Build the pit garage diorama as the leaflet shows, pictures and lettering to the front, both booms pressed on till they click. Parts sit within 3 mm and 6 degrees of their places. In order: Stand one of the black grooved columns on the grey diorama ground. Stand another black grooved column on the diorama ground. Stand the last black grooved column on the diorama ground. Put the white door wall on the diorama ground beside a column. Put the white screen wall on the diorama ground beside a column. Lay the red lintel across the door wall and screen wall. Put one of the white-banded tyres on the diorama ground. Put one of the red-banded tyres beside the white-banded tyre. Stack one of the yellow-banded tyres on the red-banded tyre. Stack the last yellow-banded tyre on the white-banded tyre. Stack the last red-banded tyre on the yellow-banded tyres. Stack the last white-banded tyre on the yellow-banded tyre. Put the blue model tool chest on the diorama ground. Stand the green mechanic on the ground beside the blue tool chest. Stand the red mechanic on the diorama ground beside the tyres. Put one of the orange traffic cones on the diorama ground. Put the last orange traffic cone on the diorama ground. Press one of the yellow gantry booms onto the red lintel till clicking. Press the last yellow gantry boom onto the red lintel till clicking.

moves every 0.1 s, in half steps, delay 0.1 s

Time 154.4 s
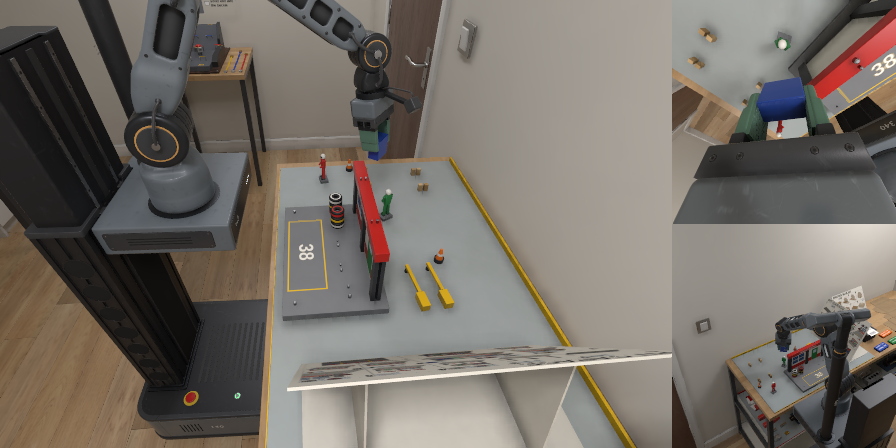C542 R524598425515599492451501413045e443508414

R447490392500460500500
R448512389498462501500
R450532388498464501500
R454544388498464501500
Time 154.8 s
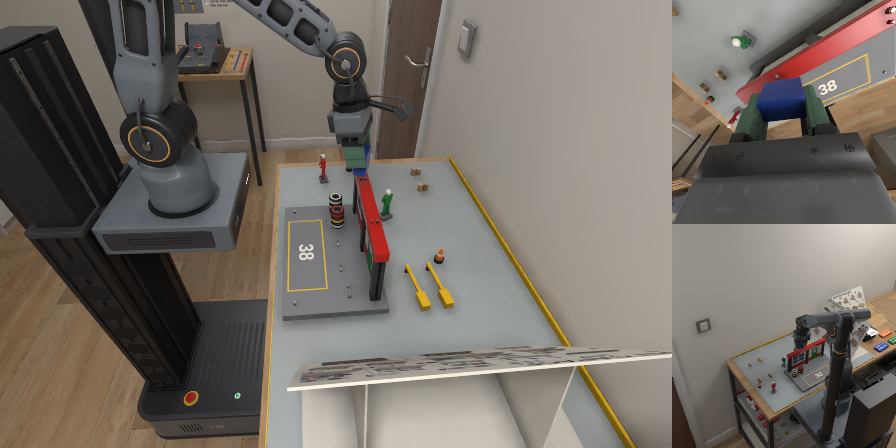C542 R513595401517598497479501402045e430504408

R462554391498468501500
R471566393498472501500
R482578398498480501500
R495588404499488498500
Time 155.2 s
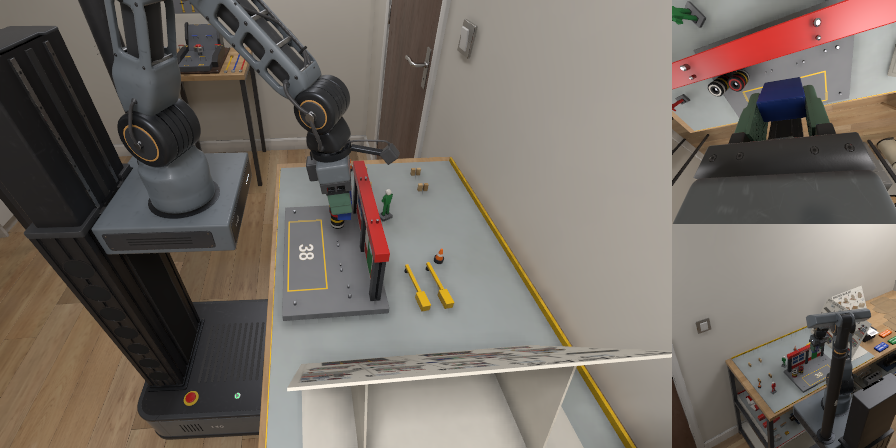C542 R504606378517598501503500400045e433505402

R508592420499494498500
R518592438
R522578456
R519556472498500501500
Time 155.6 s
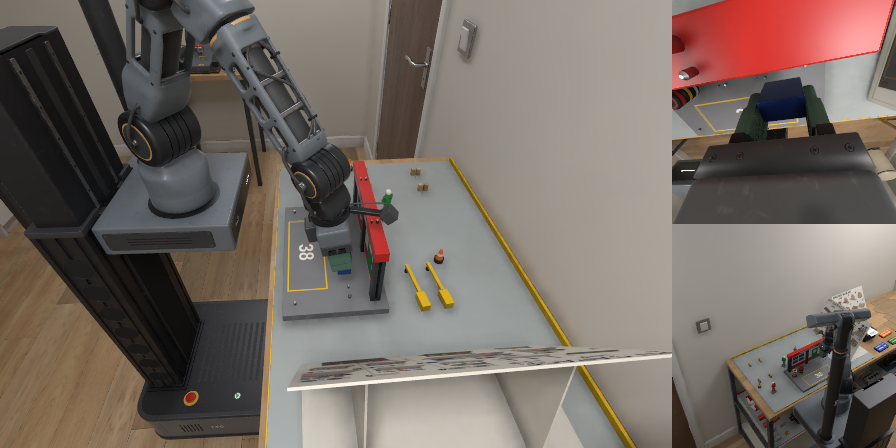C542 R505625360518598502509500400045e448513389

R510532485
hold
hold
R500500500
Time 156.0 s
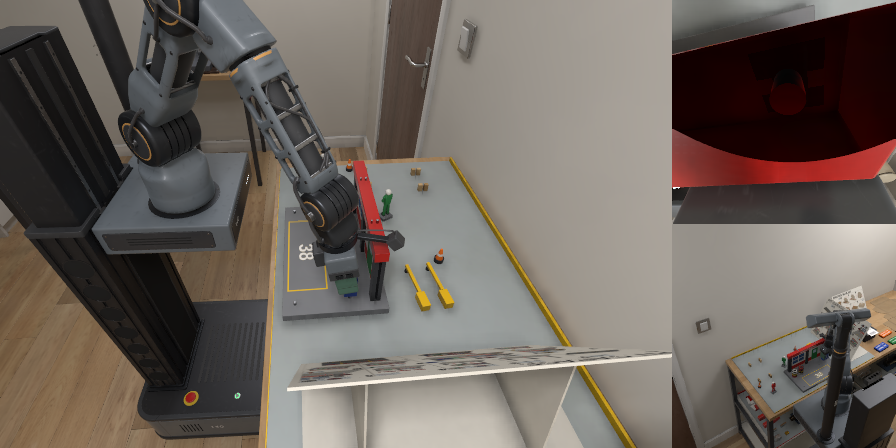C542 R508633356517599501509500400045e454518384

hold
R500504500
R500506500
R500510500
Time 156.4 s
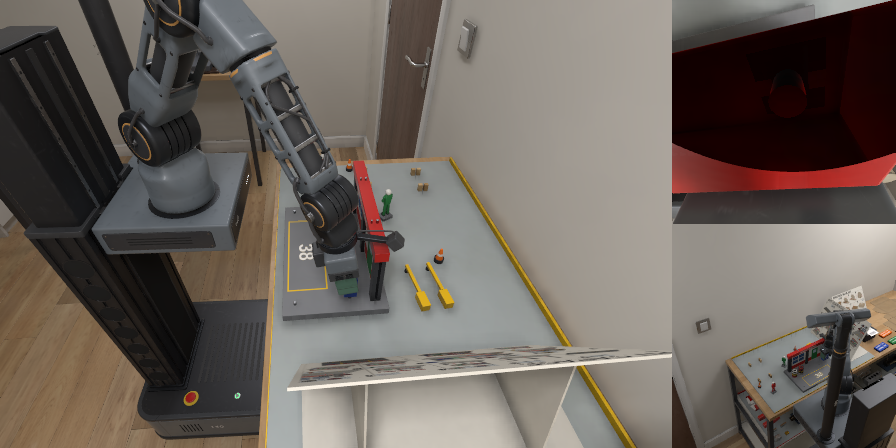C542 R508634356517599501509500400045e454518384

R500510500
R498510501
R498510501
R498510501
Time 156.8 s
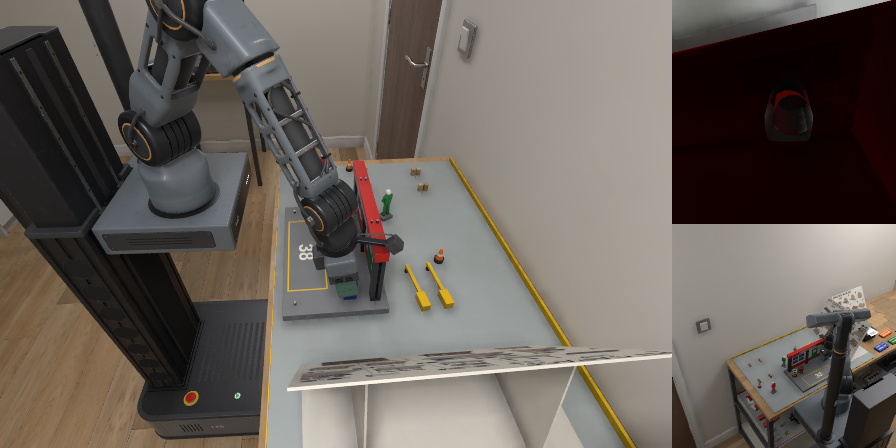C542 R508636356517598501509499400045e455519383

R500510500
R500506500
hold
hold
R500502500500500500513
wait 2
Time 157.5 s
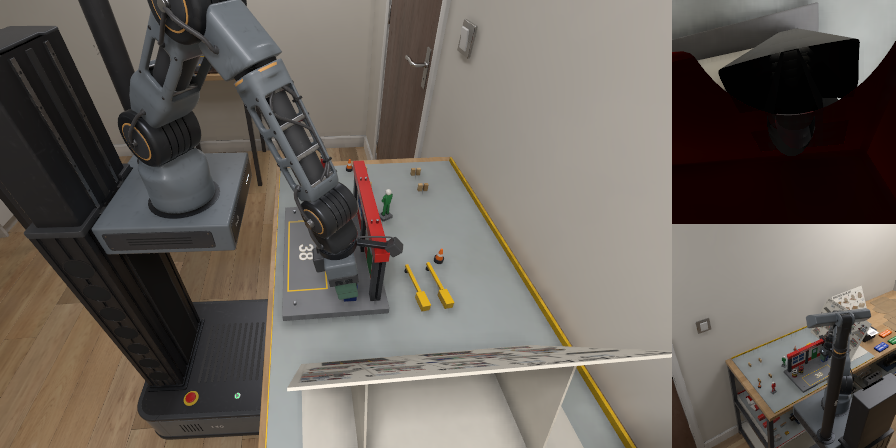C542 R508637356517598501509499400045e456520383

hold
hold
R500500500
R498494501
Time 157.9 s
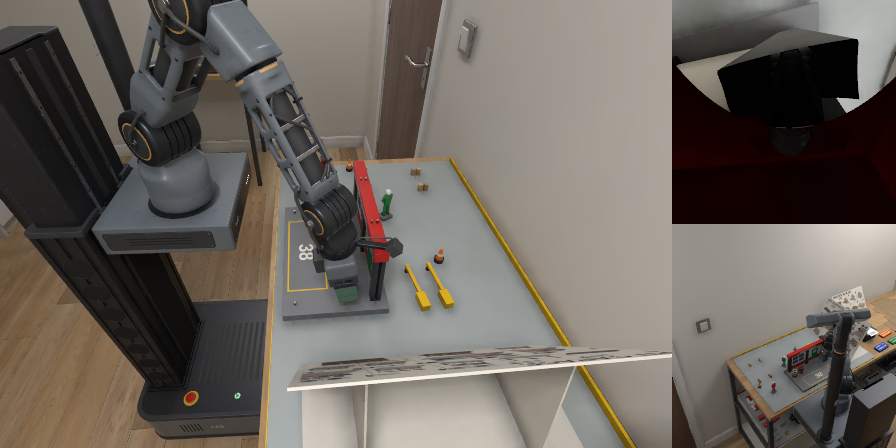C542 R508637356517598501509499400058e456520383

R496478500
R493458499
R490444499501502502500
R490428503503508505500
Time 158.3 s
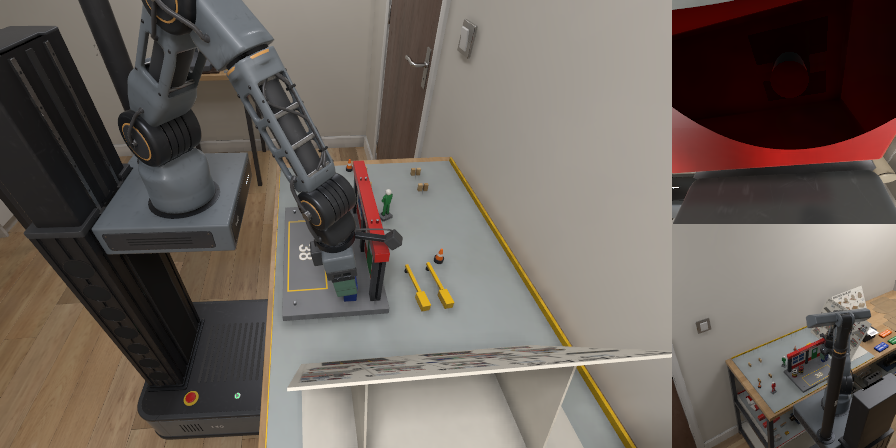C542 R507631356517598501509500400058e453517384

R495410512507520512500
R505398522510530518500
R520406537510538522500
R538424552512542525500
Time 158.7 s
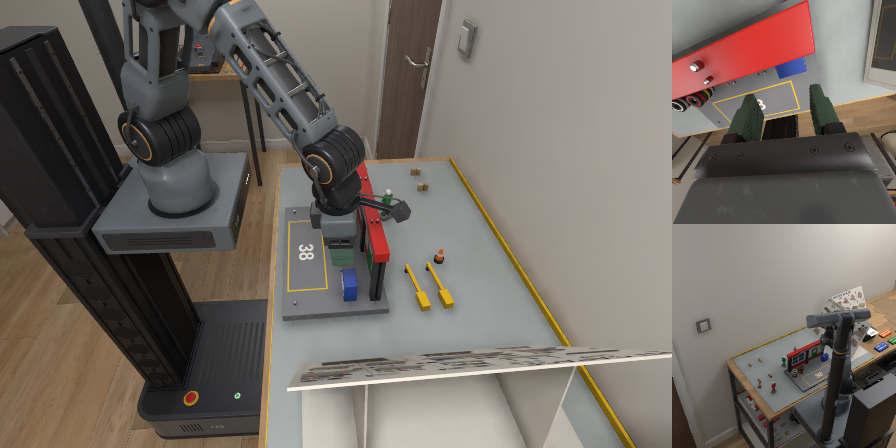C542 R507609361506600505487506401058e444510392

R557444571515548528500
R570462585517554532500
R574482596518558536500
R570500603518560536500
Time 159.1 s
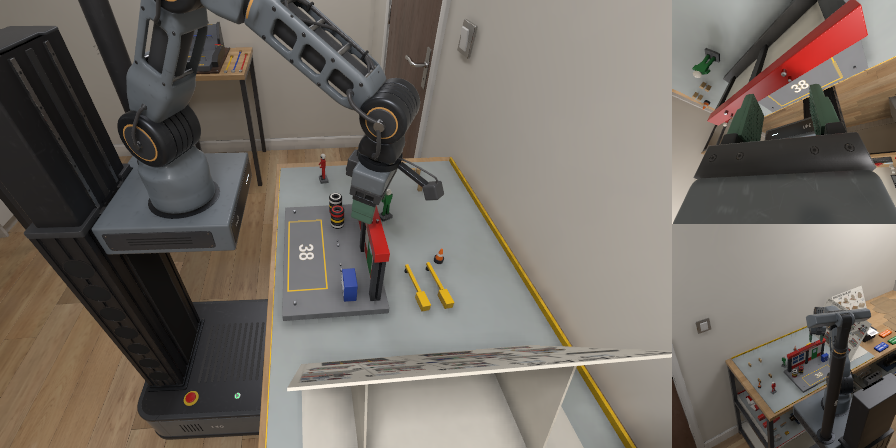C542 R519600376490598516454509412058e450513394

R564520608518558533500
R556540611516552530500
R545558607514544525500
R534570600512534518500
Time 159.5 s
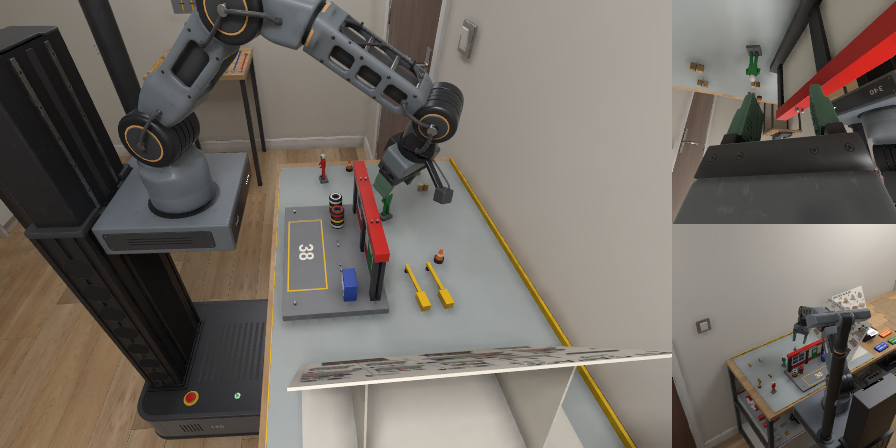C542 R532605398477591534421503438058e466524397

R521578584508520510500
R514578567
R508562548
R502540529
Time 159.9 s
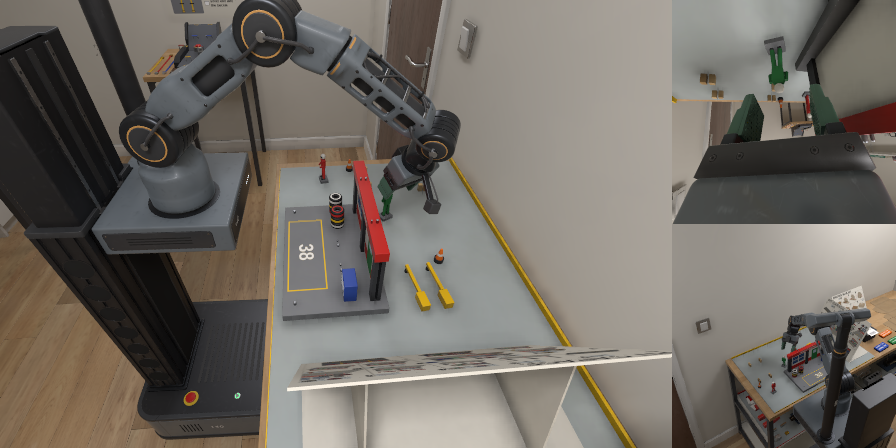C542 R537622416476588540414500449058e477534403

R500518512
hold
hold
R497514506500500500490
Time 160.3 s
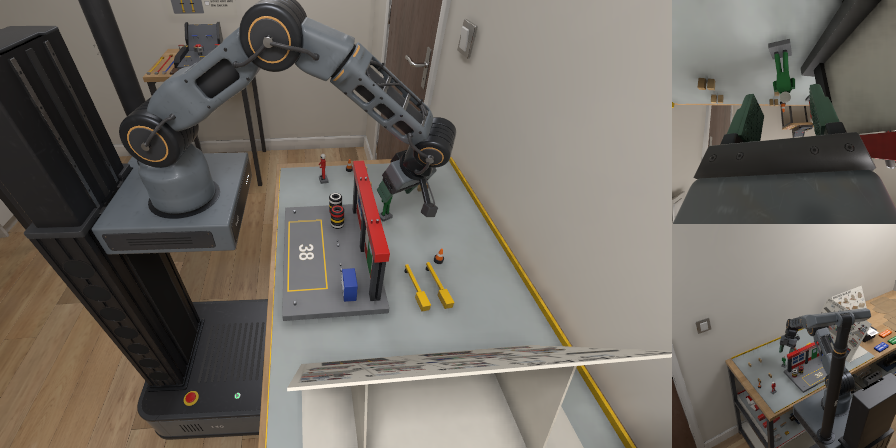C542 R537625417476588540414500449058e477535404

R493528513500498500500
R491536516
R489538517
R489536517
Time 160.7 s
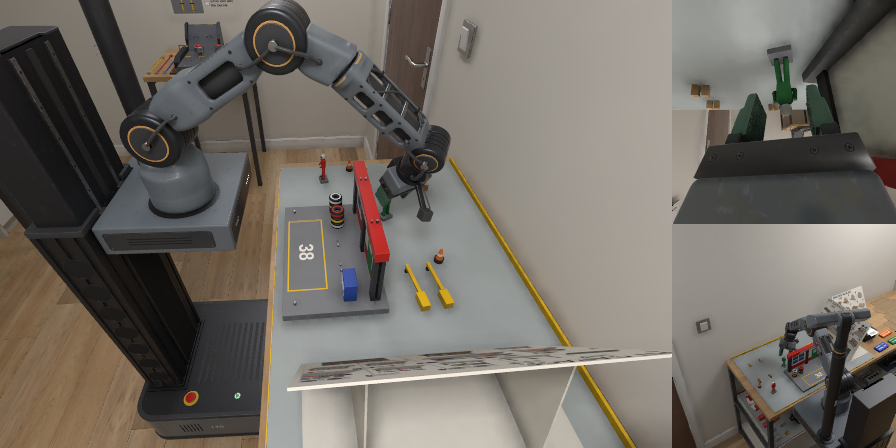C542 R535631420476588540415500448048e478537405

R492532514
R494522510
R495514507
hold
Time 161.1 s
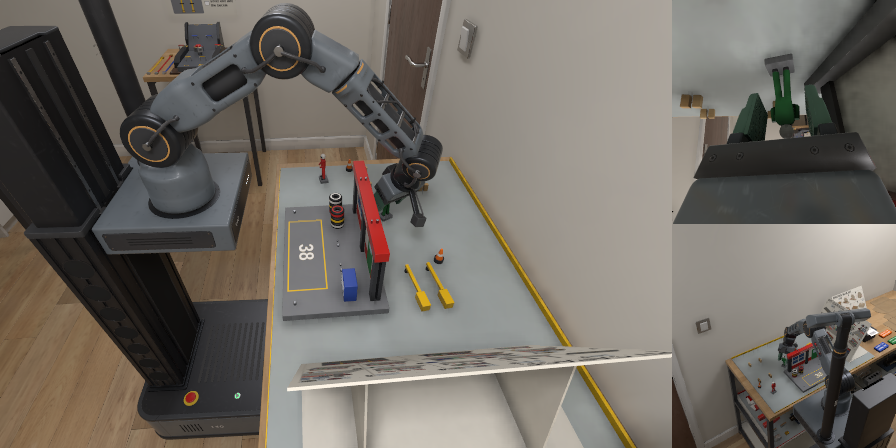C542 R533637423476588540415500448048e480539406

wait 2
R500500500500500500460
R500500500500500500460
R500500500500500500460
hold
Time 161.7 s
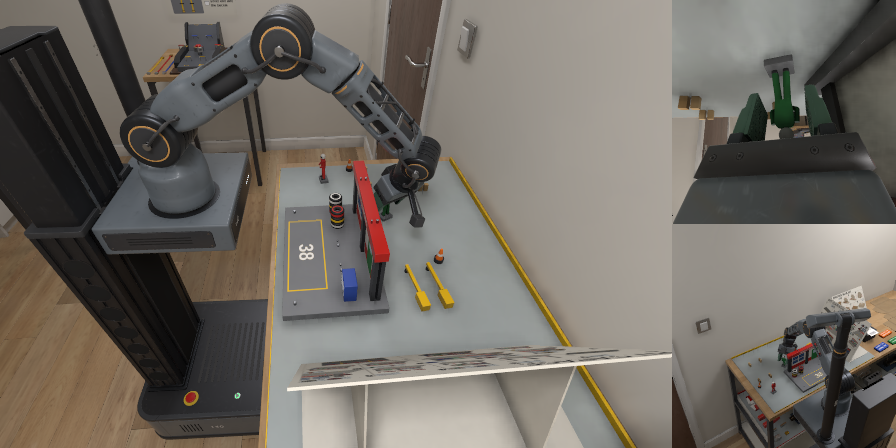C542 R533637423476588540415500448045e480539406

R500500500500500500460
hold
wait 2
R502494499500502500500
R503482501500506500500
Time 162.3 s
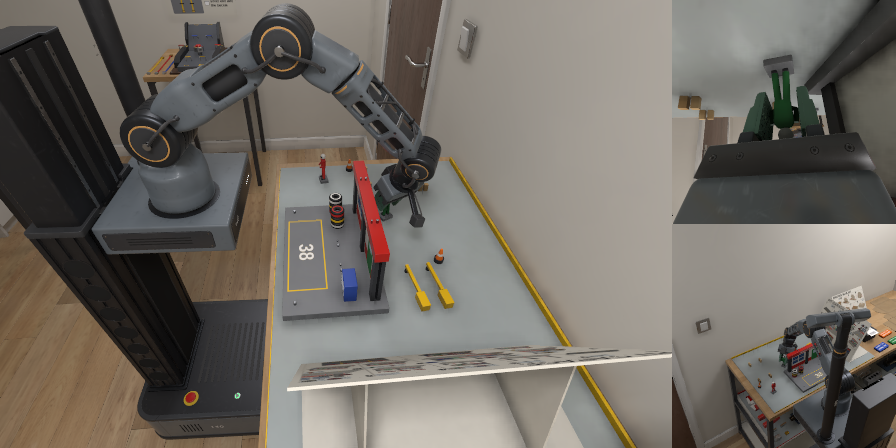C542 R533637423476588540415500448031e480539406

R509476500500516500500
R519478497500532500500
R525488491500544500500
R522498481500548500500
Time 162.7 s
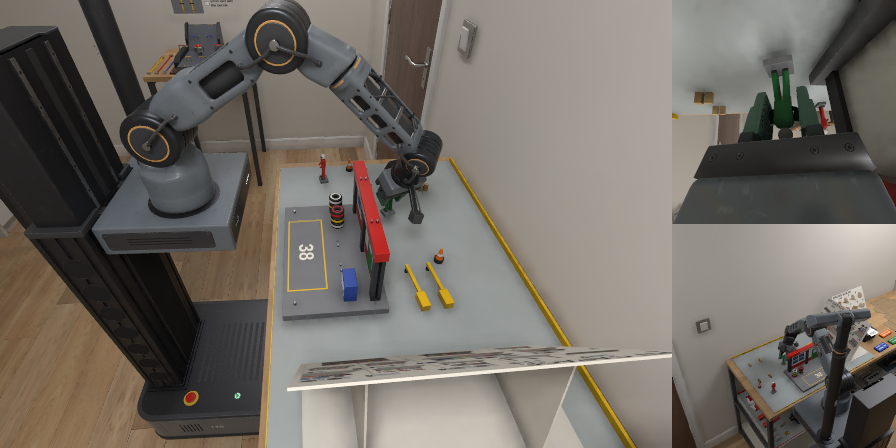C542 R535633423481588543408500460031e478536406

R513508482500542500500
R505518488500530500500
R500522496500516500500
R499520498
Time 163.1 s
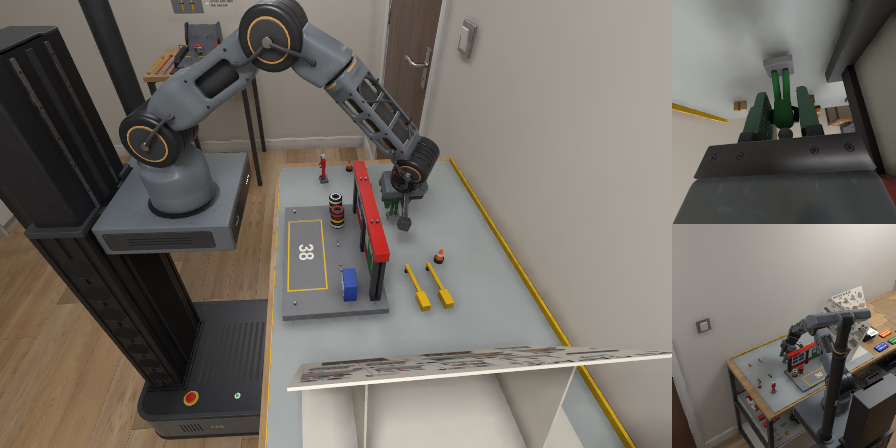C542 R539635420495588547401500489031e477535403

R500512500
hold
hold
R500502500500500500517
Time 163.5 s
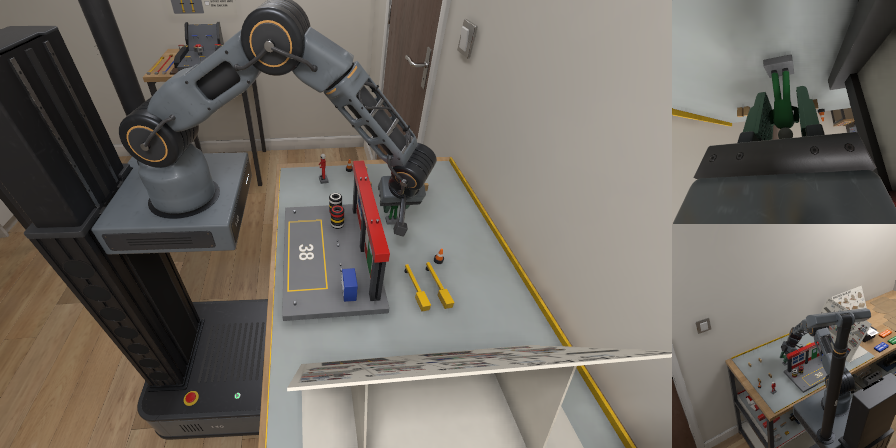C542 R538637420496588547400500492031e478536403

hold
hold
hold
hold
hold
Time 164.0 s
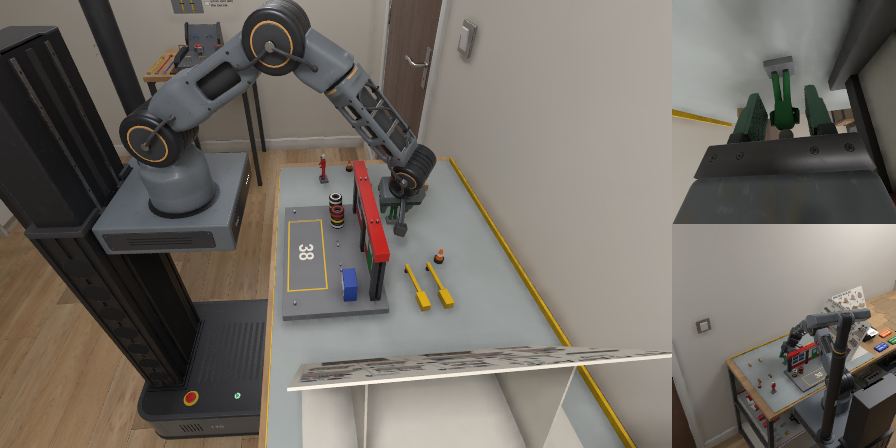C542 R538638420496588547400500492048e478536403

R500490496
R502472487
R502458478
R502452474
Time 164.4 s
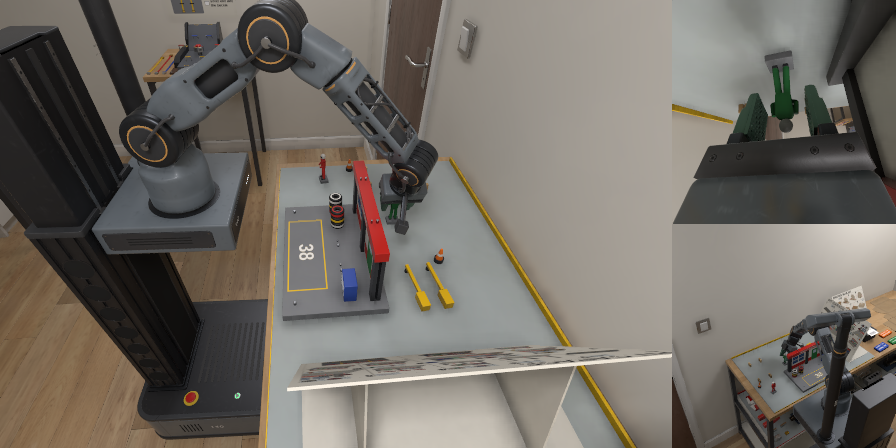C542 R539634418496588547400500492048e477535402

R502452478493500499500
R499458487480498497500
R496468505464498497500
R496478523447500495500
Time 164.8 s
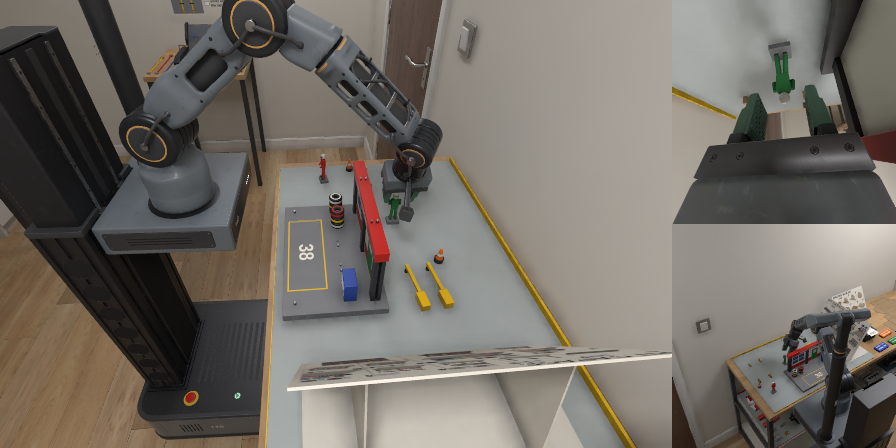C542 R539624414497593538400500491048e472529402

R500490532444500494500
R501502527456500495500
R502508515473500497500
R499504507488500500500
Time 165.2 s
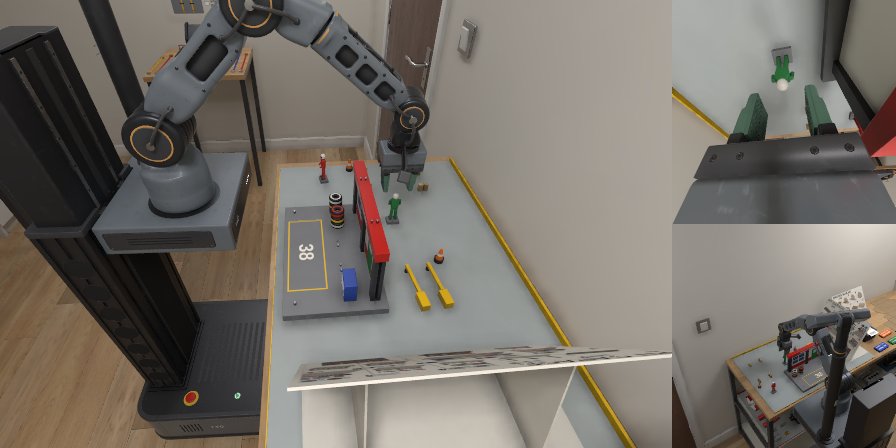C542 R538623420500600504400501491048e468525412

hold
R500500500
hold
R500508500
R500522500
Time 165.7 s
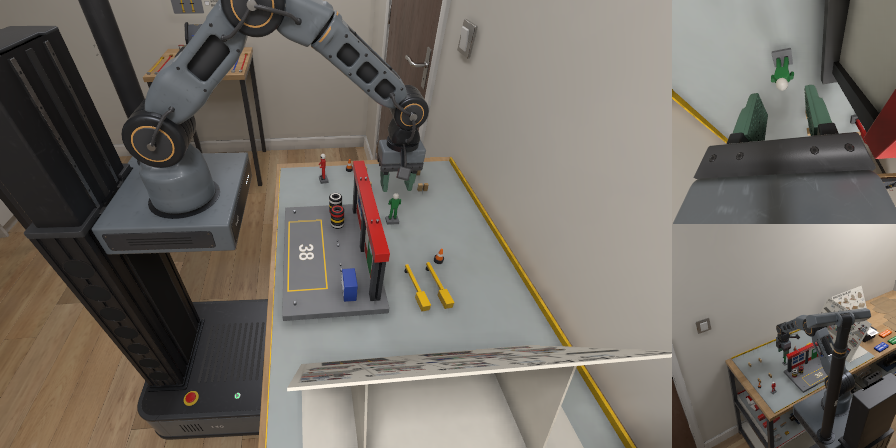C542 R538623420500600501400500491048e468525414

R500536500
R500546500
R500546500
R500540500
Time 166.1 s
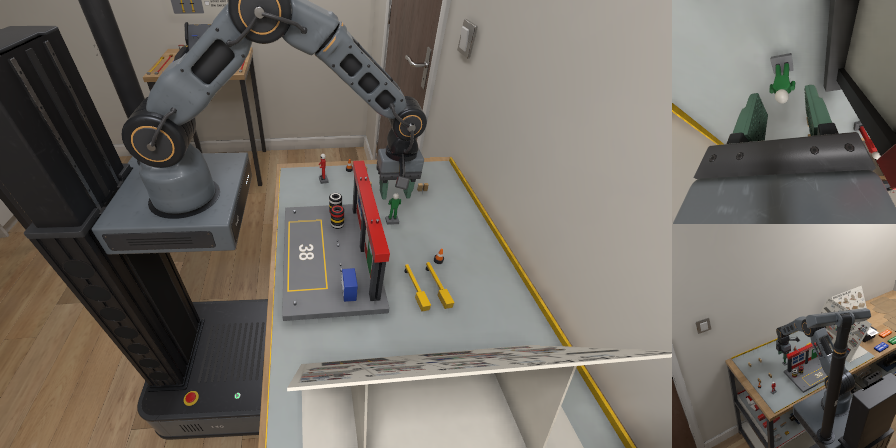C542 R538630420500600501400500491048e471528414

R500532500
R500522500
R500512500
hold
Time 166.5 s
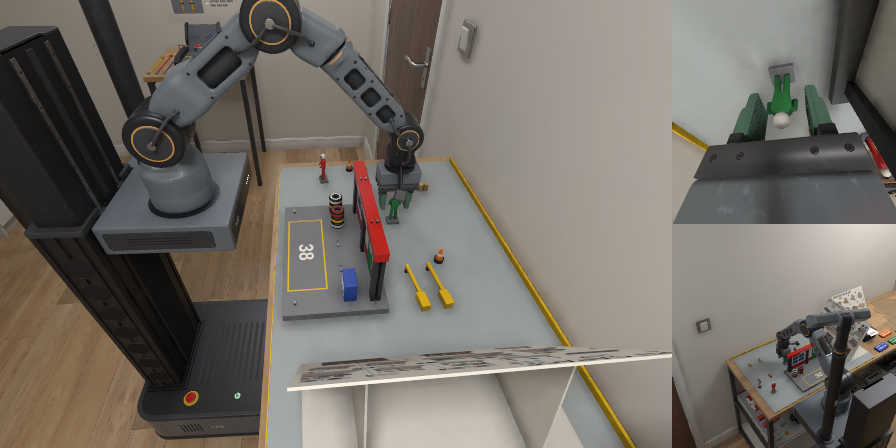C542 R538638420500600501400500491048e475532414

hold
hold
R500500500500502500460
R500500500500502500460
R500500500500500500460
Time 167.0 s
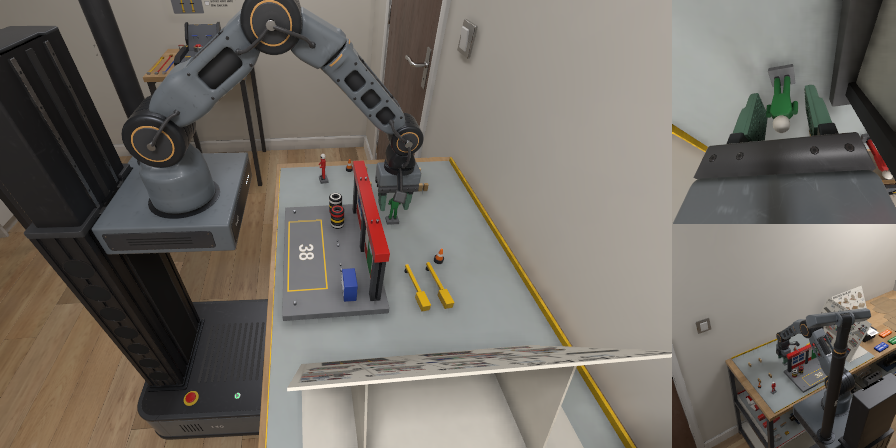C542 R538638420500600501400500491048e475532414

hold
R500500500500500500460
R500500500500500500463
hold
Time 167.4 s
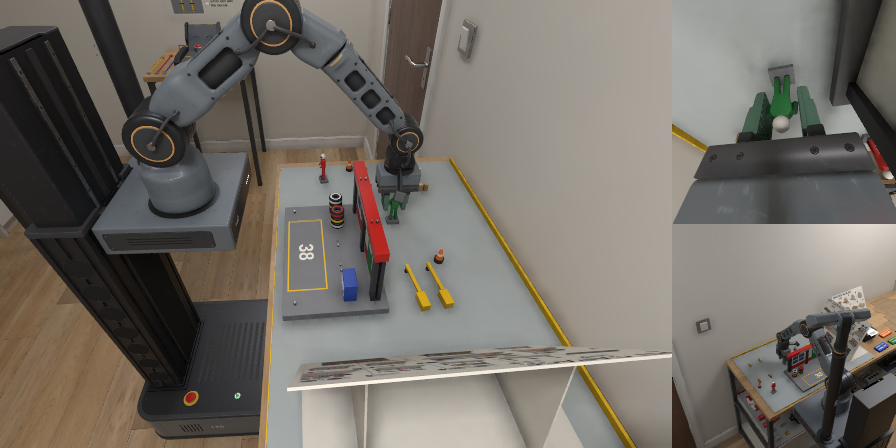C542 R538638420500600501400500491032e475532414

hold
R499488498
R499464498
R498434496500496500500
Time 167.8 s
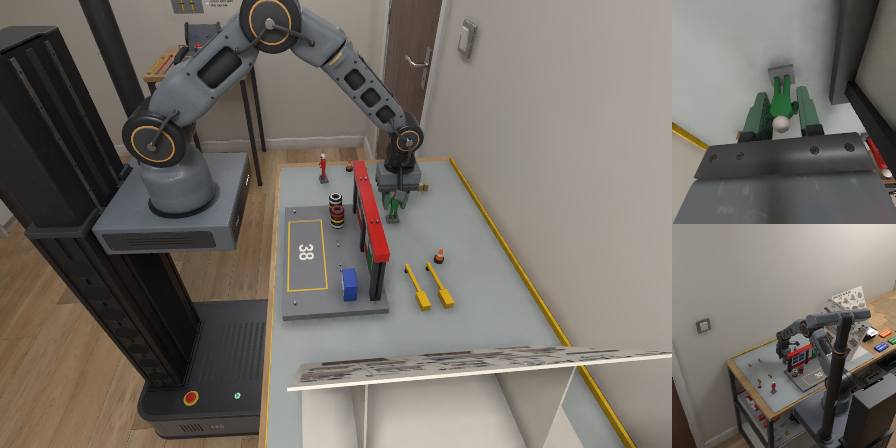C542 R538636420500600501400500491031e474531414

R496404493500490500500
R488386486500478500500
R478380476500464500500
R465386462498452501500
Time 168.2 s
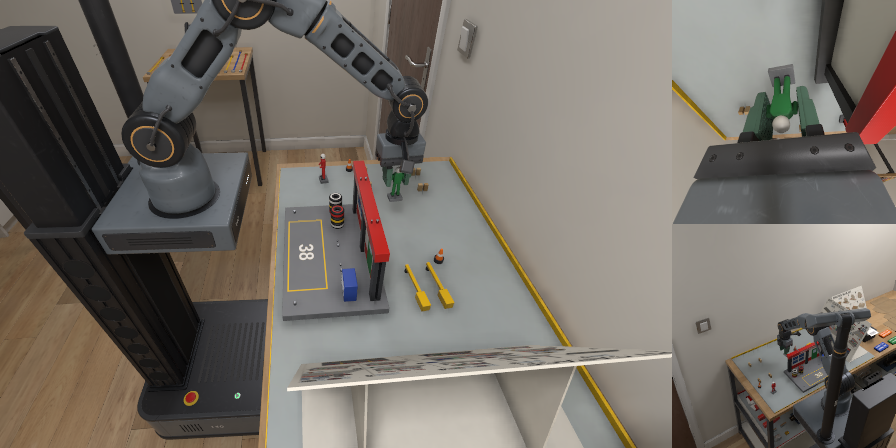C542 R536615418501600501402501479031e465522413

R451398445498442501500
R435418431499436503500
R419442424499430503500
R411470421499428503500
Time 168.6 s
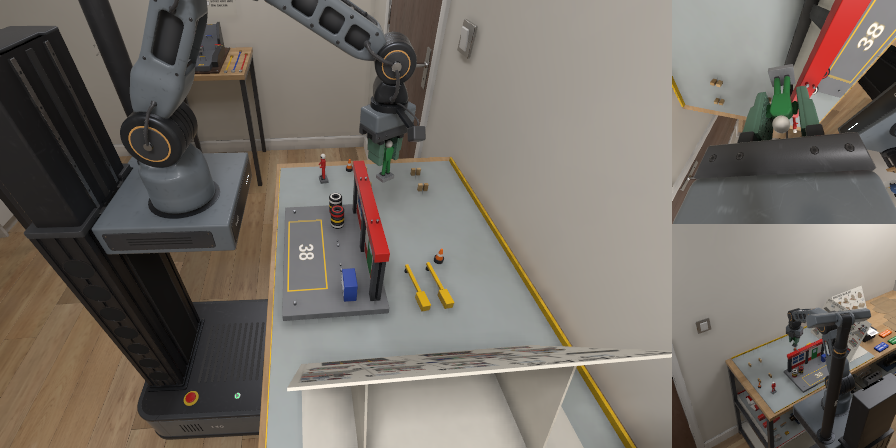C542 R522593403501600500425501433031e444509407

R410496428498432501500
R418526433500434500500
R431554437499436503500
R455580438499440503500
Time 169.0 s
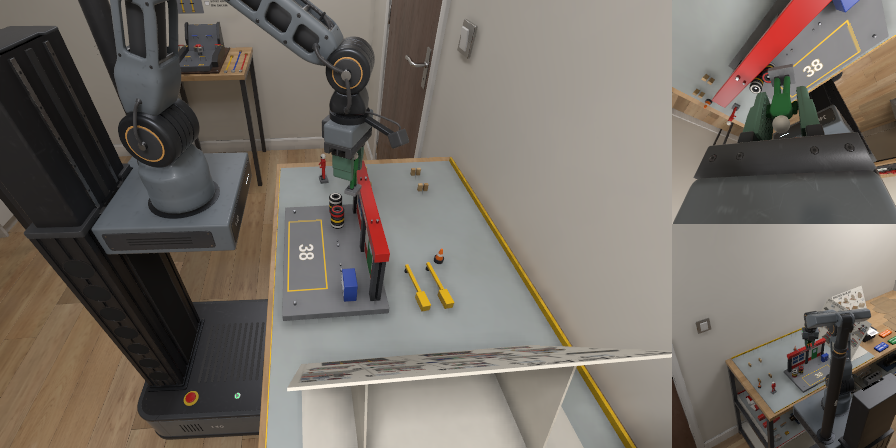C542 R506595390501600501461501408031e433505405

R475602438498442501500
R489612442500448500500
R500608450500458500500
R506592460499472498500
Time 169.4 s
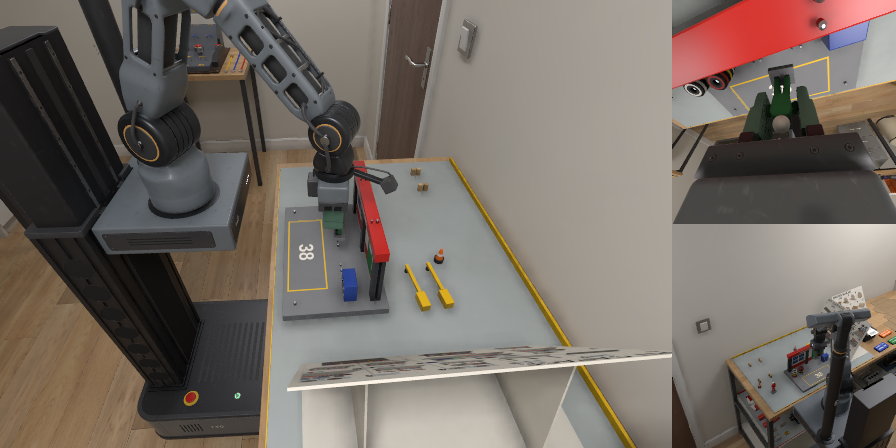C542 R501617378500600501501501400031e441508400

R507568471499486498500
R504540482
hold
R500504500
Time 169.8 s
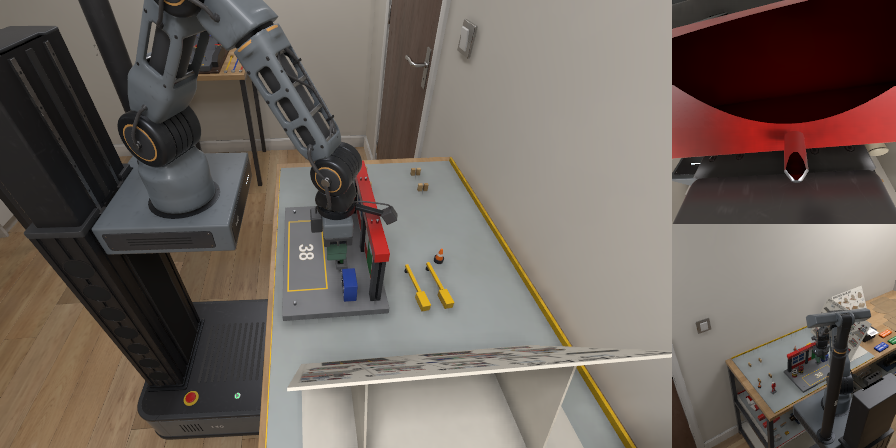C542 R502629372500600500510500401031e452514393

hold
hold
R500502500
R500504500500502500500
R501508502500504500500
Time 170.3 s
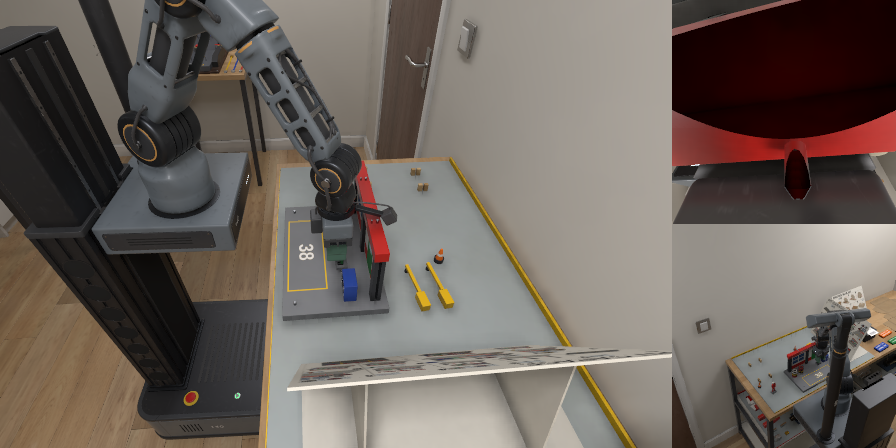C542 R502630372500600500510500401031e452514393

R501510502
R500508500
R500508500
R500508500
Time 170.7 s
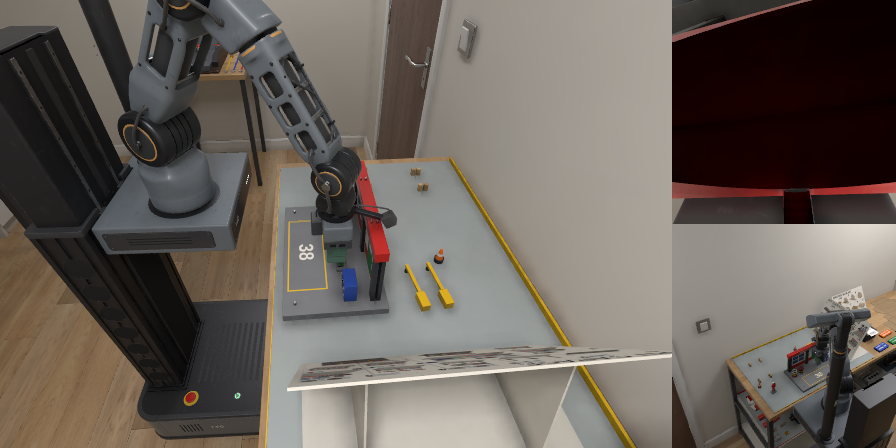C542 R502632372500600500509500400031e453515393

R500510500
R500506500
R500504500
hold
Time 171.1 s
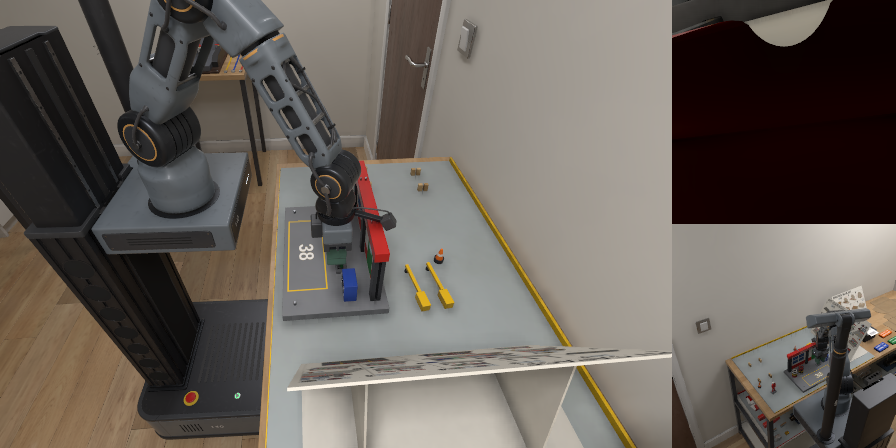C542 R502633372500600500509500400031e454516392

hold
R500500500
hold
hold
hold
R500500500500500500517
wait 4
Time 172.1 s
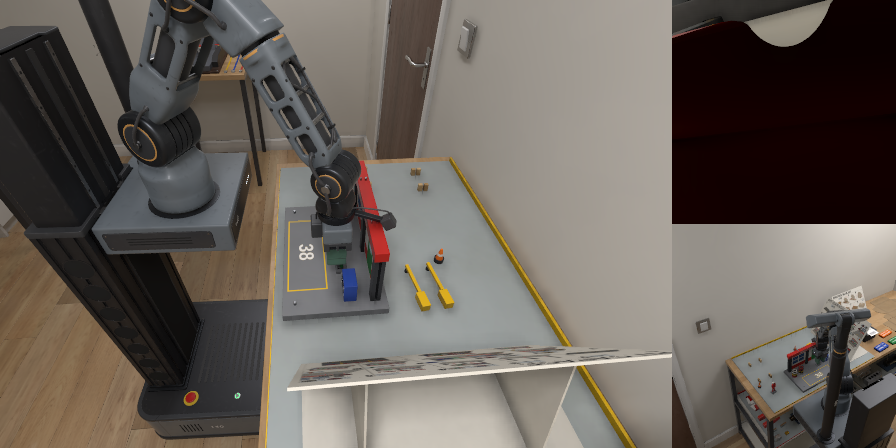C542 R502633372500600500509500400036e454516392

hold
R500494500
R500476500
R500458500
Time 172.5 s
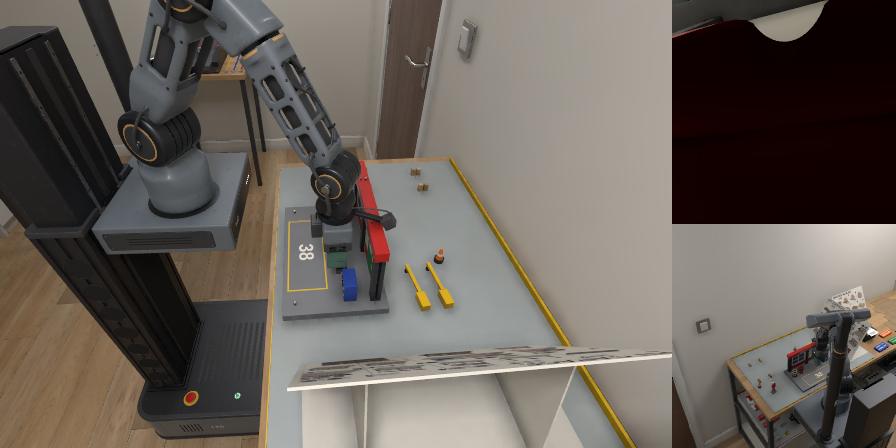C542 R502632372500600500509500400048e454515392

R500448500
R500448504
R498454513
R494464535
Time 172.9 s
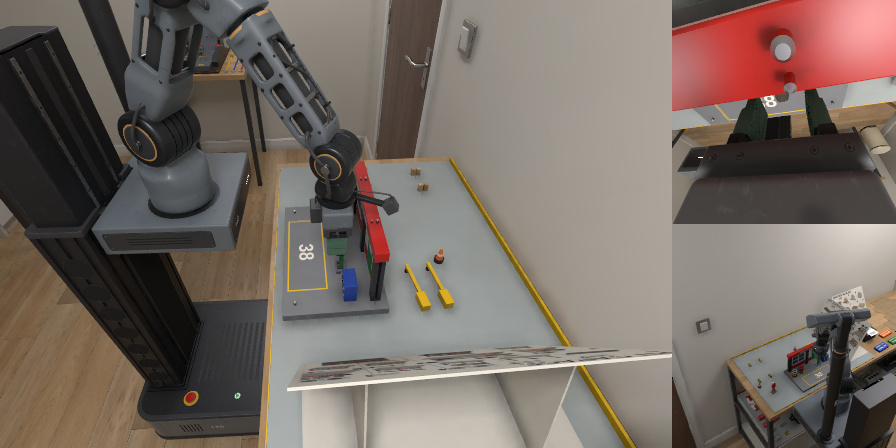C542 R502622373501600500509500400048e447511395

R489474568
R486482599500498500500
R482492620500494500500
R479504628501494502500
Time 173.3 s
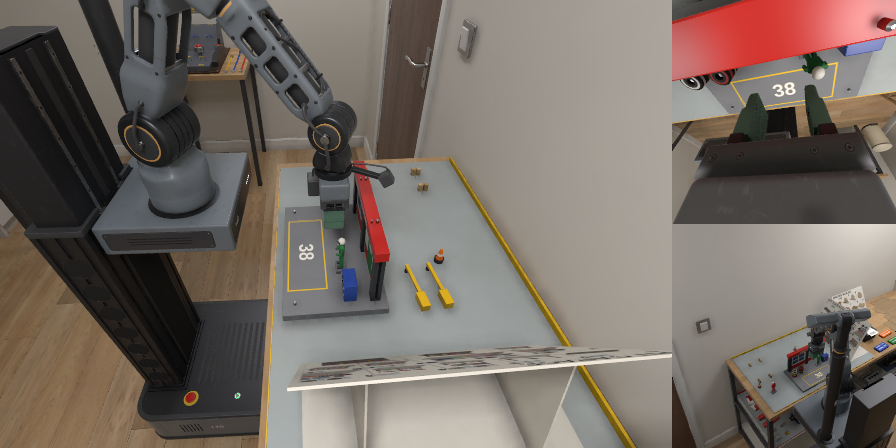C542 R500616386500600500509500400048e440507402

R478512631501492502500
R479518632500492500500
R481518631502492499500
R482518633503490501500
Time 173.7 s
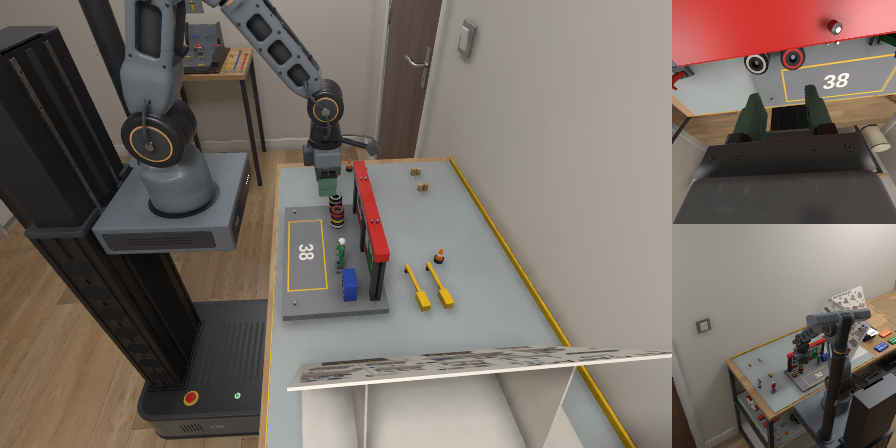C542 R496618415500600499515499401048e437506411

R482516633503490501500
R483514630502492499500
R483512623502494499500
R486512608
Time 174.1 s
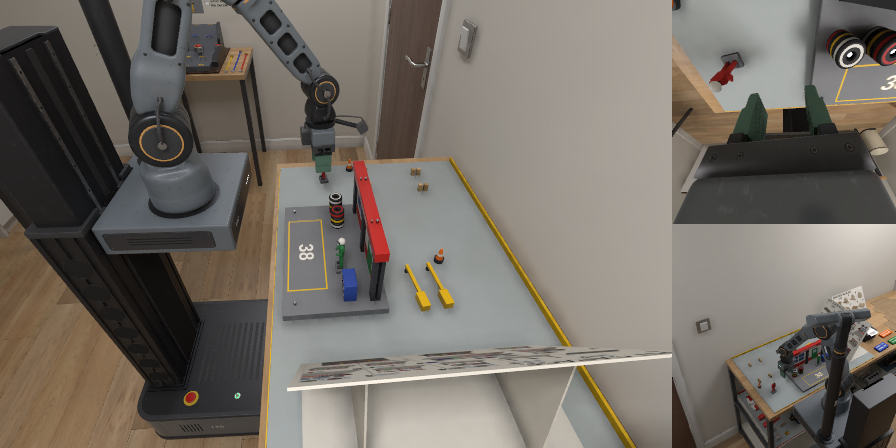C542 R492621443500600499521499402048e440508421

R491510578
R495506549
R498502522
hold
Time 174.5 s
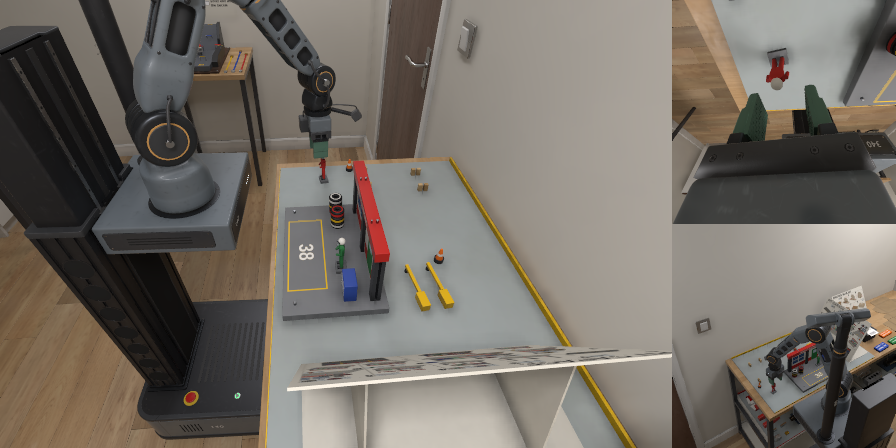C542 R490623461500600499522499403048e442510429

hold
R502516499500498500500
R503534501
R503546501
